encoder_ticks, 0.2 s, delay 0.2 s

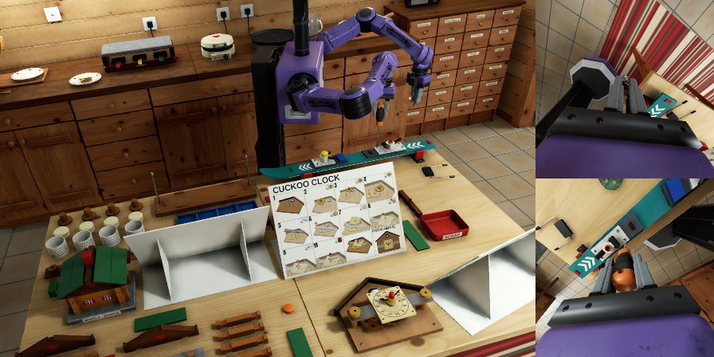R joints 108 48 87 125 68 114 133, 364 -130 229, -1 -3 -100, -100 7 0, 33. L joints 117 29 56 88 -39 -87 -62, 535 141 168, 0 0 -100, 70 -71 0, 12. Torso joints 736. Base. Camera 246 -1825 1078, -17 80 -57, 98 17 -6
3275,2598,3033,3474,2827,3345,3566,33,3377,2376,2690,3052,1602,1061,1347,12,736,0,0,2048

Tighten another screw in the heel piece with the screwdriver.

3299,2592,3023,3468,2842,3346,3445,0,3378,2376,2690,3052,1602,1061,1347,0,737,0,0,2048
